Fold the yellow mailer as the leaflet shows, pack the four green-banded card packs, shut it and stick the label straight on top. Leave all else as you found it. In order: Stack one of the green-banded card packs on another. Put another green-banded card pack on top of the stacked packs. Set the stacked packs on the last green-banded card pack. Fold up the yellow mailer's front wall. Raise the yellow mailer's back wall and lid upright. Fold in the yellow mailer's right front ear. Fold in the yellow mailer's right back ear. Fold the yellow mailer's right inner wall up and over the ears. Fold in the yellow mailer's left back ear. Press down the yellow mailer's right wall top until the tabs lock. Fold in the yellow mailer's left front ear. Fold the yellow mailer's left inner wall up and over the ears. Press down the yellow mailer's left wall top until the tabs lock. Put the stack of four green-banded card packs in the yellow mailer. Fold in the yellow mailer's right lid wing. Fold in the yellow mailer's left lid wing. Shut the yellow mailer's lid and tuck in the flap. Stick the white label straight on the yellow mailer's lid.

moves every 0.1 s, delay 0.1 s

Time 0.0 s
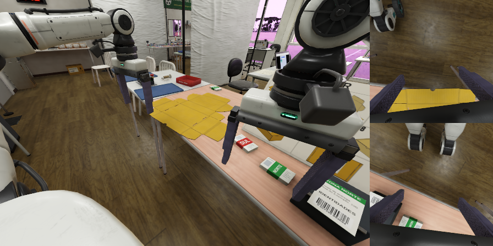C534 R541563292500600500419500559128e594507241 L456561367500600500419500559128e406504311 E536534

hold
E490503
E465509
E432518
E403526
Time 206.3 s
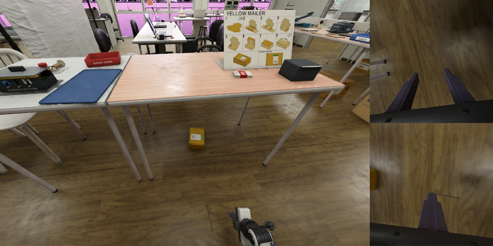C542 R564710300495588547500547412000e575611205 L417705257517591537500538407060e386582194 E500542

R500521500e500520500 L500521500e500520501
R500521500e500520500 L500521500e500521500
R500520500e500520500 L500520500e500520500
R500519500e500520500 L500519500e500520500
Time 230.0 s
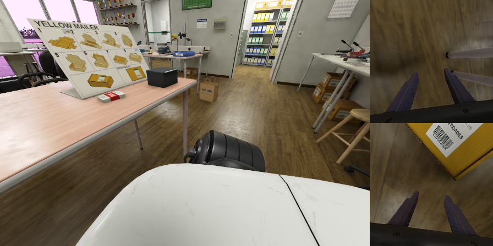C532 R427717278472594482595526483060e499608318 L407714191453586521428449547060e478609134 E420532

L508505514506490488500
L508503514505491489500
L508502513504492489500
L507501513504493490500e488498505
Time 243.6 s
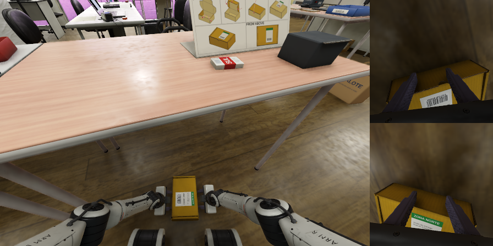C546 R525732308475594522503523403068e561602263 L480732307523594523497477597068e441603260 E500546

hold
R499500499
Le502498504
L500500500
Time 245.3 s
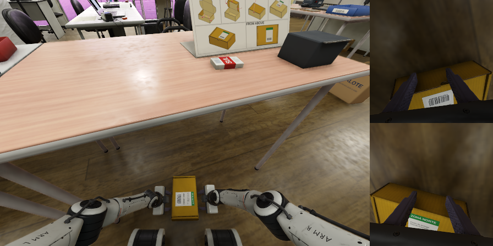C546 R526731305472595515504517401072e562600267 L478731304526595517496483598076e438602262 E500546

R499499491493500503500 L503499491493501496500
R499499496497500501500
R497500499 L503500499
R494500500 L506500500
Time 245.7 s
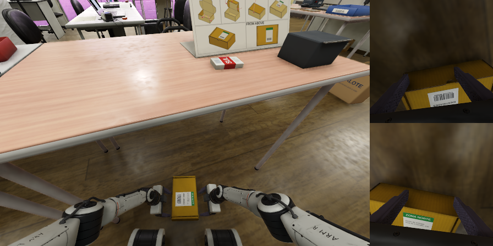C546 R526730302468595505504507400106e563600266 L479730301532594507497493600106e438603261 E500546

R493500499 L508500500
R494500500 L508500500
R500500500 L500500500500500500500
hold
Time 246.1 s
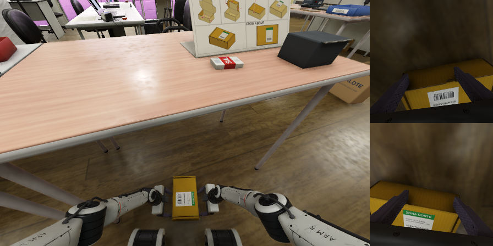C546 R525730302469595505504507400106e561600265 L480730301531595508496493600106e440603261 E500546

hold
hold
hold
hold
R498499500500500501500 L502499500500500499500
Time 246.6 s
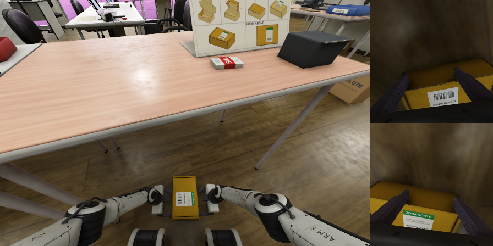C546 R525730302468595505504507400106e561600265 L480730301532595507496493600106e439603261 E500546

R496499500 L503499500
R495498500500500502500 L505499500500500498500
R494498499 L506498500
hold
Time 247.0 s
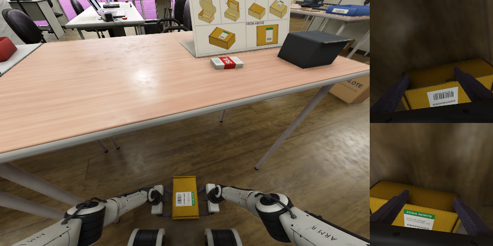C546 R525730302467594505504507400106e562600266 L480730301533594507496493600106e439603261 E500546

hold
hold
R493498499 L506497500
R493496499500499502500 L506496500500501498500
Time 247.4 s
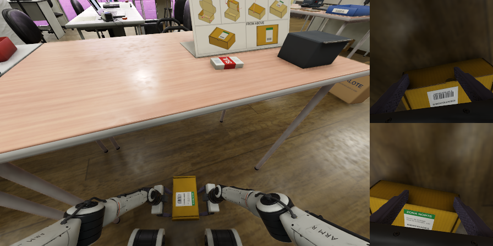C546 R525730302467594505504507400106e562600266 L480730301532594507496494600106e438603261 E500546

R493494498 L506494500
R493493498 L506493499
R494493498 L507492500
R494494498 L506493500
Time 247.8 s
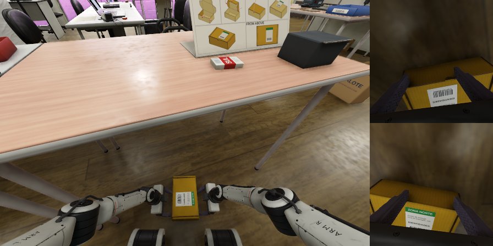C546 R524728302467594506504507400106e566598268 L480728301533594507496494600106e435602262 E500546

R494495498
hold
hold
hold
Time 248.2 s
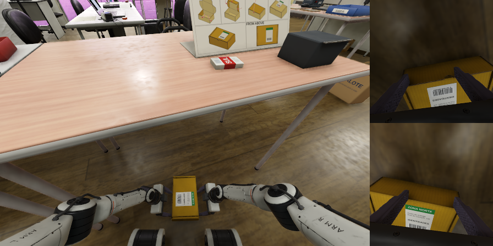C546 R524726302467594505505507400106e568597271 L480727301533594507497494600106e432601263 E500546

R503502500500502498500 L501500499500500502500e502496506
R510504500500503495500 L496503499500501505500e504496508
R509507500 L497505501501501504500e507500503
R500506501500501499500 L500505500e509502498
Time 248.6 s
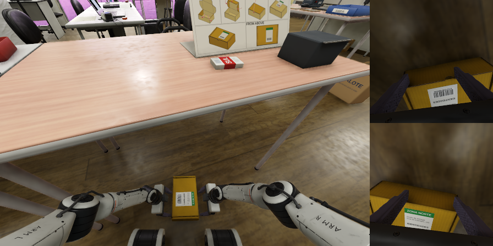C546 R526727302471596506504507400106e568596272 L479728301529596507498493600106e433600265 E500546

R496503500 L504503500
R494501500 L506501500
hold
hold
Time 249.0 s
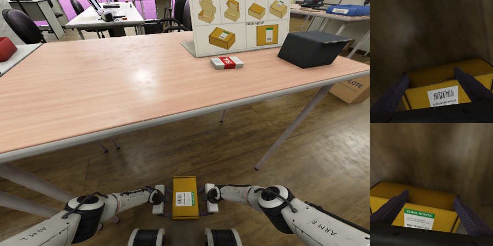C546 R525729302471596506503507400106e564598269 L480729301528596508497493600106e437601264 E500546

R499500500
hold
hold
R497500500 L506499499
R495500500 L508499499
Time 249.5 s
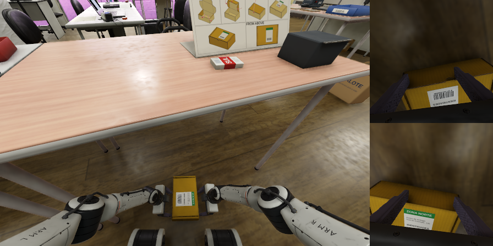C546 R525729302471596506503507400106e564598269 L480729301528596508497493600106e437601264 E500546

R494499499 L509499500
R493499498 L510498499
R492499498 L511498498
R491499498
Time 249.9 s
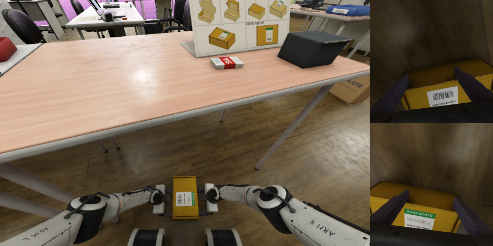C546 R525729302472596506503507400106e563598269 L480729301527596508497493600106e438601264 E500546

L512498498
hold
R490499497
hold
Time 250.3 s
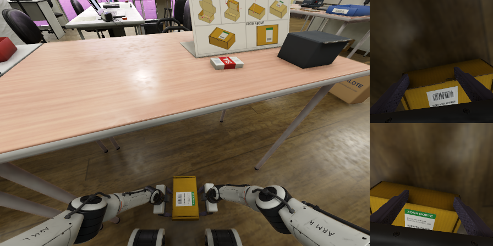C546 R525729302473596506503507400106e563598269 L480730301526596508497492600106e439601264 E500546

hold
R489498497 L513497498
R487498497 L516497498
R485498497 L517497498
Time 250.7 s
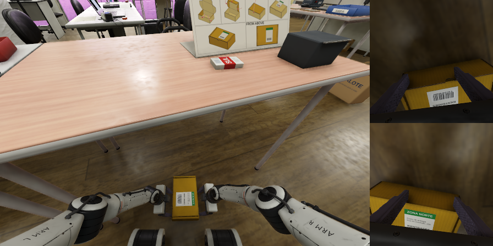C546 R525729302473596506503507400106e562598269 L480730301526596508497493600106e439601264 E500546

R484498497 L519497498
R483498496 L520496498
R482498496
L521495499
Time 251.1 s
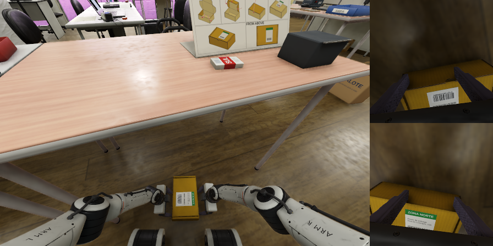C546 R525729303474596506503507400106e561598269 L481730301525597508497493600106e440601264 E500546

R481497495
L522495498
hold
hold
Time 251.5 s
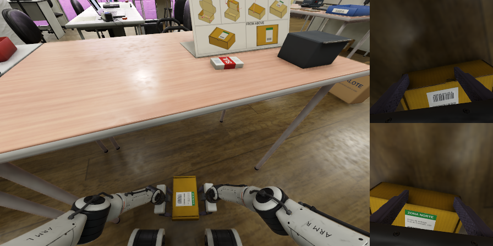C546 R525730303475597506503507400106e561598269 L481730301524597508497493600106e441601264 E500546

hold
R480495495 L522493498
R480493495 L523491498
R479492495 L523490498
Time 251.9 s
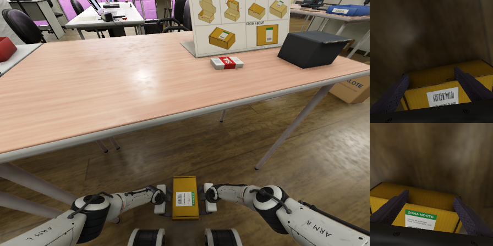C546 R525729303475597506503507400106e561598269 L481730301524597508497493600106e440601264 E500546

R479491495 L524490498
R479491495 L524489499
R479492495 L525489499
R479493495
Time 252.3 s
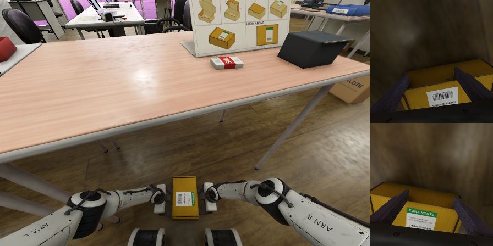C546 R524727303475597506503507400106e563595273 L480728301523597507497493600106e438599266 E500546

hold
hold
R479496495
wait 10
R480496495
R484498495 L521495498
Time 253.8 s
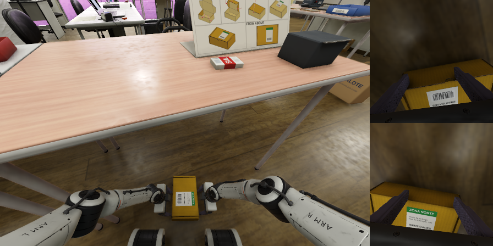C546 R524727303476597506503507400106e563594274 L480728301523597507497494600106e437599267 E500546

R487500495 L517497498
R490500496 L514498498
R493500496 L512499499
R494500497 L510499499
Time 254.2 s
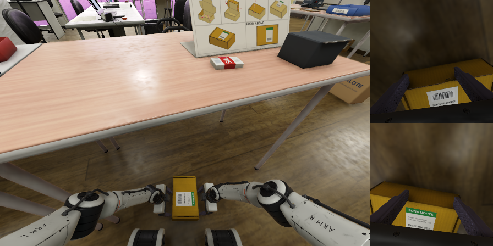C546 R524728302474596506503507400106e564596272 L480728301525597507497493600106e436600266 E500546

R495500498 L508499499
R496499498 L507498499
R497499498
R498499499 L506498499
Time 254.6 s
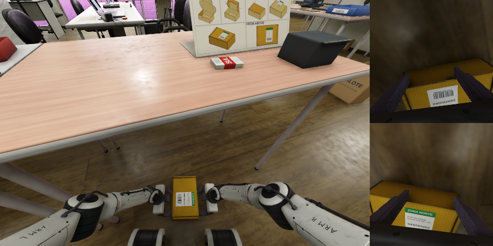C546 R525728302472596506503507400106e565596271 L480728301527596507497493600106e436600265 E500546

L505498499
hold
hold
R504491500 L500489501
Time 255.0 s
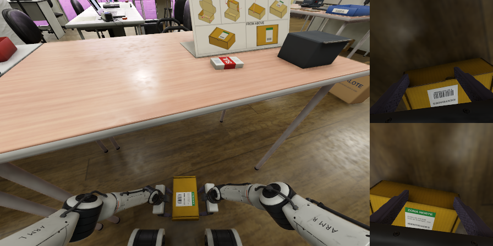C546 R525728302472596506503507400106e565596271 L481728301527596508497493600106e436600265 E500546

R510483501500500501468 L496480502500501499468
R510479503501500501500e522477522 L495478504501501498500
R503479503502499502500 L497480503502501497500
R500480505503499503500e507477520 L499479504503500497500
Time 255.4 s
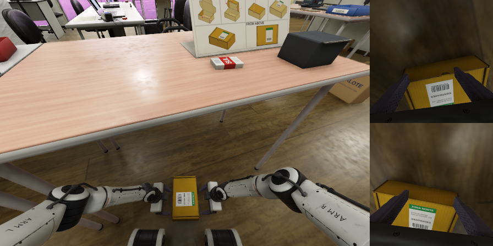C546 R527721303470595507503508400106e572590278 L479721302529595509498492600106e427596269 E500546

R501483503505492502500e505482516 L500482504505508498500
R500491500509474499500e508492505 L500491502510527501500e496488512
R499497499514458496500e512502496 L500498500514542504500
R500500499516452495500e513507491 L501500500515548506500e508491512
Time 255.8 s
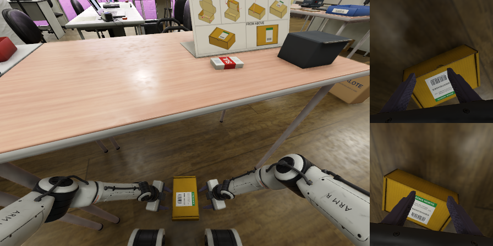C546 R527715304467594509529519406074e575582284 L479715303533594511525480595074e420590273 E500546

R501500500517452495500e513508489 L500499500516548506500e504496506
R500500500517452495500e513508489 L499500500516548506500e501499501
R500500500516452495500e512509488 L500500500516549506500e500501500
R501500501516452495500e511509488 L500500500516549506500e502499501
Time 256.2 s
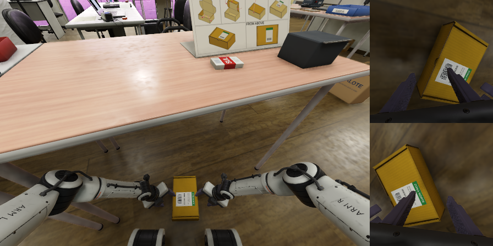C546 R527715304468594509584533458074e580585280 L479715303532594511582467546074e422588276 E500546

R497502501515459496500e505511487 L504502501514541504500e505501500
R488507502510477499500 L513507503509522501500e512508496
R484510503504493501500 L516509503504506499500e514512493
R489506502e491508494 L509506502
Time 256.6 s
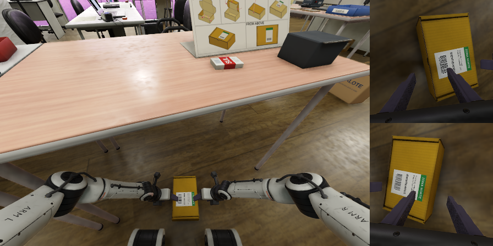C546 R524717304467594510594532507074e582590275 L483717304533594512594467497074e424590276 E500546

R497501501501501501500e500504496 L502502501
hold
hold
hold
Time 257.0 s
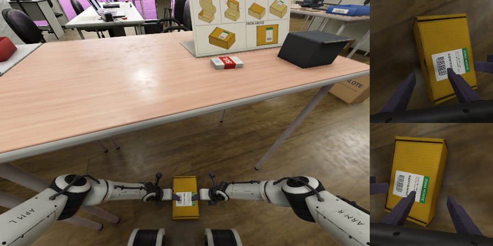C546 R523718305466593512594533507074e580592274 L484718304533594512594467497074e427591274 E500546

hold
L499500499
hold
L500501499
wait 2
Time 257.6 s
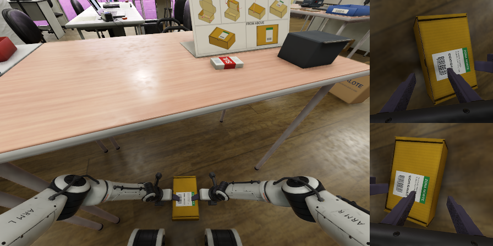C546 R523718305466593512594533507074e580592274 L484718304533594512594467498074e426592274 E500546

R495508504502500499488 L505507505503500501488
R489515508504500499500 L510514508506499501500
R487517505 L512517506e526514487
R491515502 L509515503e526513488
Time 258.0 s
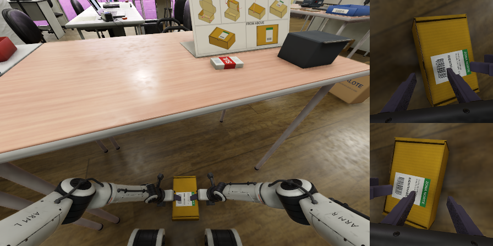C546 R520721306467593514594532508074e574595272 L486721305532593516595468497062e431594272 E500546

R495510500 L506509501
R497504500 L502504500
R495502501501500501500 L504502501500501499500
R492503500501500502500 L508503500500501497500
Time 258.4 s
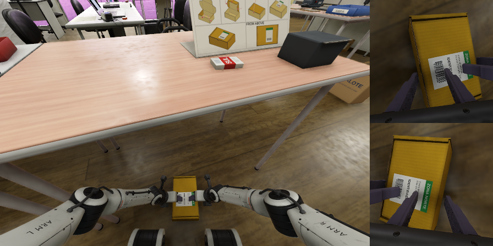C546 R518725307467593515594532508062e567599268 L489725306532593517595468497062e438598268 E500546

R495503499500500502500
L502501500
hold
hold
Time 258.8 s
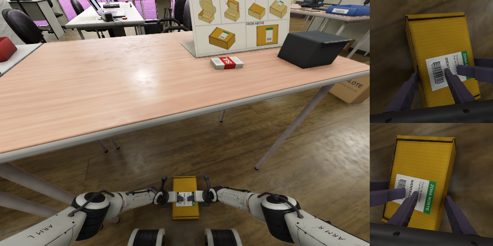C546 R515726307464592515593535508062e565601265 L491726306534592517594466496062e440600266 E500546

hold
R497500500 L504499500
R495500500 L506499500
R494500500 L507499500
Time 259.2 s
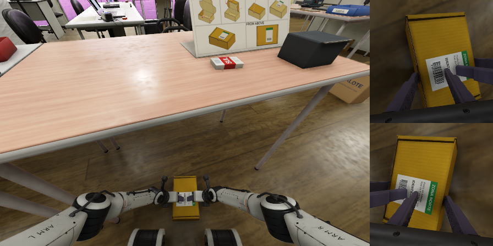C546 R515726307465592515594534508063e564601265 L491726306534592517594466496062e441600266 E500546

R493499500 L509499500
R492499499 L510499500
R491498499
R490498499 L511497499
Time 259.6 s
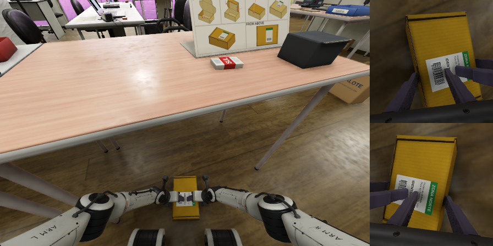C546 R515727307466593515594533508063e563601265 L491727306532593517595468497063e443600265 E500546

L511497499
hold
hold
L511496499
R489495499 L512494499
